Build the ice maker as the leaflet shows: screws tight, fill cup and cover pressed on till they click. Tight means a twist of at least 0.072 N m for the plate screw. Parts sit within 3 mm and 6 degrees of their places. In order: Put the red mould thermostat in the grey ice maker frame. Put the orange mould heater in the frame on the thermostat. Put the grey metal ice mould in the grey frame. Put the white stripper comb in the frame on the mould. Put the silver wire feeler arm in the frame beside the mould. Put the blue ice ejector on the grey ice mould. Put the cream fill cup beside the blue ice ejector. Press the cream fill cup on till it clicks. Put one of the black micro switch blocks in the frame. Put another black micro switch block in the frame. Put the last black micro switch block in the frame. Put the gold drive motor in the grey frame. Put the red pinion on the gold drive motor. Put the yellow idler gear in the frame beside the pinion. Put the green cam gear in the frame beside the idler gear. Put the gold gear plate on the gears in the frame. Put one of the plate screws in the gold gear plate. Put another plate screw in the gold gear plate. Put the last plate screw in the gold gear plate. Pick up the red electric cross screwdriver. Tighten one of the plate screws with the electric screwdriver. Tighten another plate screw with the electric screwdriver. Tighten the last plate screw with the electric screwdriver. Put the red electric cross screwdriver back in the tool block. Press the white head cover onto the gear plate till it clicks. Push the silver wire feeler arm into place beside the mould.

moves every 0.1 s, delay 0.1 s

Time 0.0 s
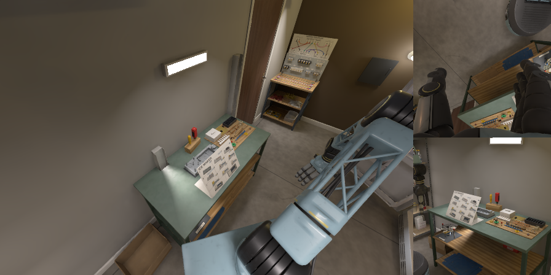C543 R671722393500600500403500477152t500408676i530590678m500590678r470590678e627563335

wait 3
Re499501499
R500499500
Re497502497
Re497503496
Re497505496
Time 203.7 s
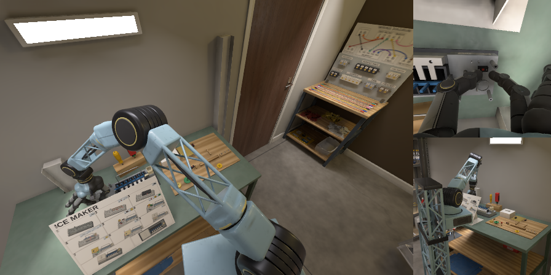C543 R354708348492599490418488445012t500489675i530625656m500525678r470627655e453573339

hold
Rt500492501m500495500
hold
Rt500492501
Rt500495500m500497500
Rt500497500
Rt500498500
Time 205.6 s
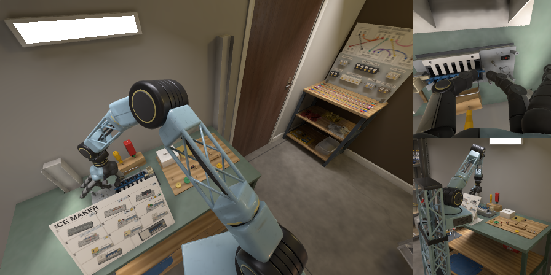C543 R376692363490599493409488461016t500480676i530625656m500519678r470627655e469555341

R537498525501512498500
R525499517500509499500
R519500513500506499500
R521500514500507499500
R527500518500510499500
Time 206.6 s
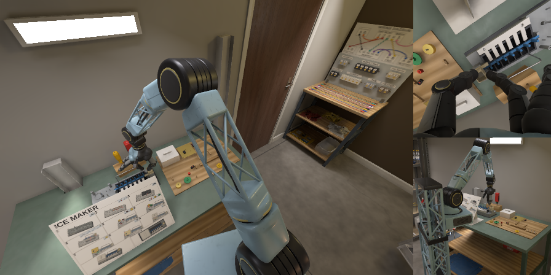C543 R415691392492600498401492510016t500479676i530625656m500519678r470627655e490542346

R551500549500522498500
R548500551500522498500
R544500550500521498500
R537500546500519498500
R530500539500515498500
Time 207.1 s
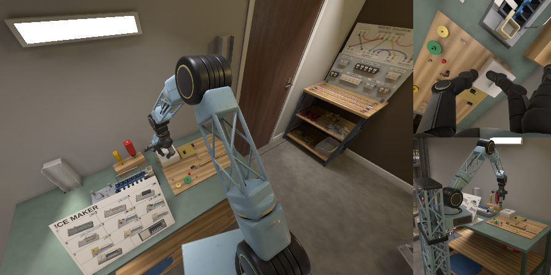C543 R439691417495600500411496546016t500479676i530625656m500519678r470627655e498544352

R520500529500510499500
R514500520500507499500
R513500519500507499500
R515501524500508499500
R522503535500511499500
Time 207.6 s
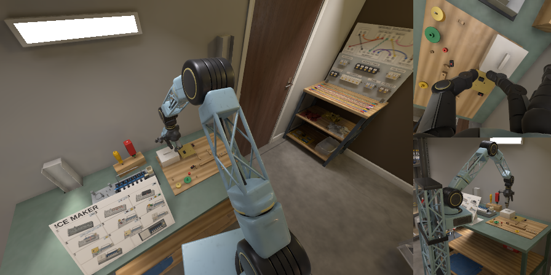C543 R447691429497600500419497558016t500479676i530625656m500519678r470627655e500547356

R528505545500514499500
R534508552500516499500
R536513555500516499500
R536521555500515499500
R533527551500513499500
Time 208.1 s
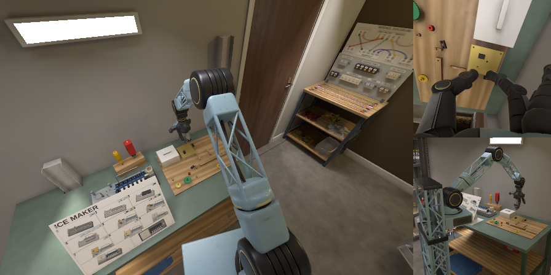C543 R464697455499600499438500578016t500479676i530625656m500519678r470627655e504561369

R526534541500510499500
R519537530500507500500
R510536518501504500500
R506531509
R502524503
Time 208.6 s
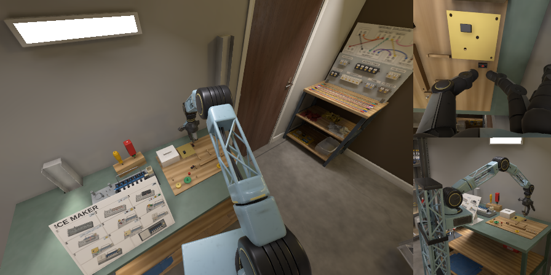C543 R473714469499600499448501585016t500479676i530625656m500519678r470627655e505579380

R501518501501500500500
R500512500
R500507500
hold
hold
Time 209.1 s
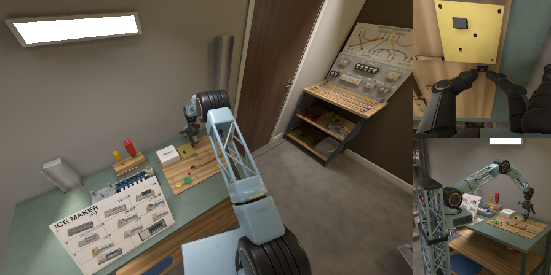C543 R473720470500600499448500585016t500479676i530625656m500519678r470627655e505583382

hold
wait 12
R499503500
R497506500
R497507500
R499505500
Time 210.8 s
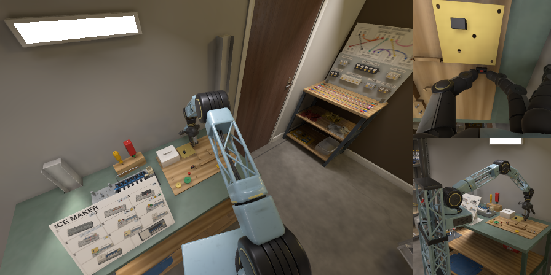C543 R472722470499600499448500585016t500479676i530625656m500519678r470627655e504584382

hold
hold
hold
Rt500508500m500496501
hold
Rt500508499
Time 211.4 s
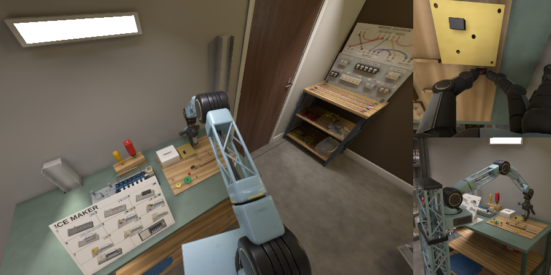C543 R472722470499600500448500585012t500482676i530625656m500518679r470627655e504584382

Rt500506499m500495499
Rm500495499
Rm500494499
Rt500505498
Rt500507497m500493498
Rt500509496m500492497
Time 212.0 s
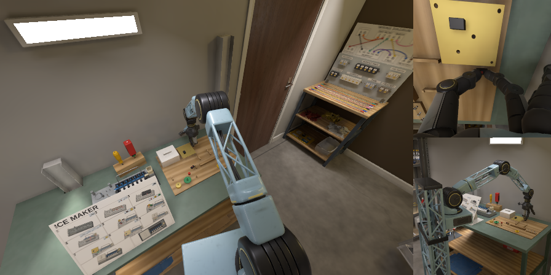C543 R472722470499600500448500585004t500487676i530625656m500515680r470627655e504584382

Rt500510496
Rt500511495
hold
hold
R499493499
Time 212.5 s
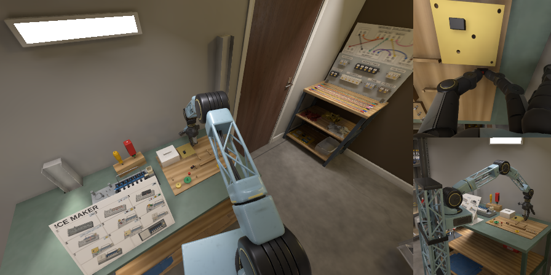C543 R472722470499600500448500585004t500489675i530625656m500517680r470627655e504584382

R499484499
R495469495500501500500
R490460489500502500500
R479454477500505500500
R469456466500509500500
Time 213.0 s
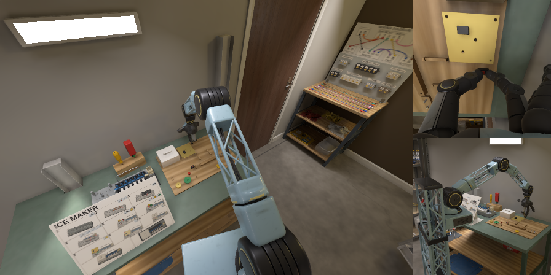C543 R469709467499600500449500586004t500490674i530625656m500518681r470627655e503572376

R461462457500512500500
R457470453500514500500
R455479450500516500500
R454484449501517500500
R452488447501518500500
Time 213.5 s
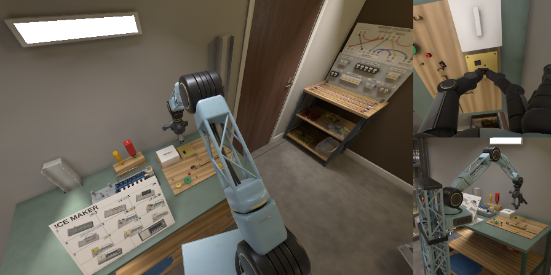C543 R449694444499600501471498596002t500491674i530625656m500517680r470627655e490554358

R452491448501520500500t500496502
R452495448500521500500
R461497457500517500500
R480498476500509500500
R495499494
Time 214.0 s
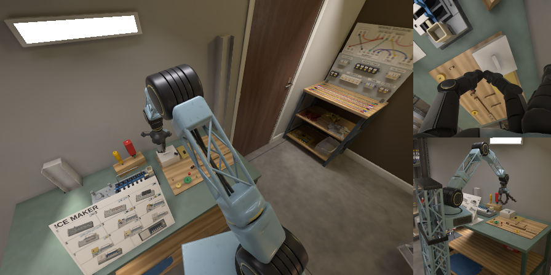C543 R428690422500600503501497600000t500490674i530625656m500511678r470627655e478549343

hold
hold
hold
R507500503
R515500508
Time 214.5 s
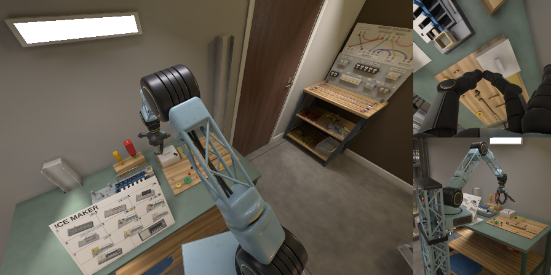C543 R427690420500600503503497600000t500490675i530625656m500510678r470627655e477548342

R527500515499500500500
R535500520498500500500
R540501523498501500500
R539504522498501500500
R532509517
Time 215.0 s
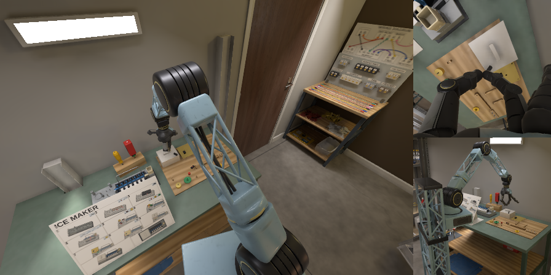C543 R440690427500600501504499600000t500490675i530625656m500510678r470627655e484548347

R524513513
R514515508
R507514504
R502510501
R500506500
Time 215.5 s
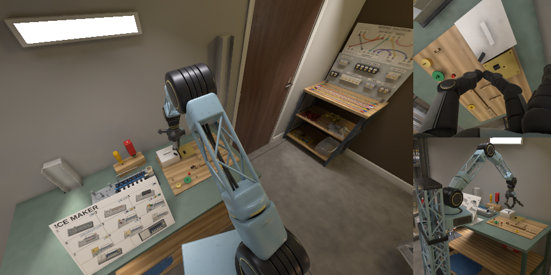C543 R451696433500600500504500600000t500490675i530625656m500510678r470627655e488551354

R500502499500500500500
hold
hold
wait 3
Rt500515492m500504500
hold
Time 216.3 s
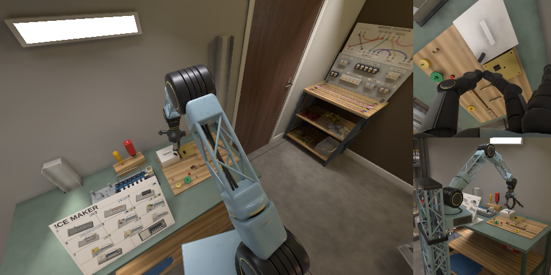C543 R451698433500600500504500600000t500490675i530625656m500510678r470627655e488552354

Rt500514492m500508502
Rt500514491m500508502
Rt500511492m500508502
Rt500508493m500507501
Rt500505496m500507501
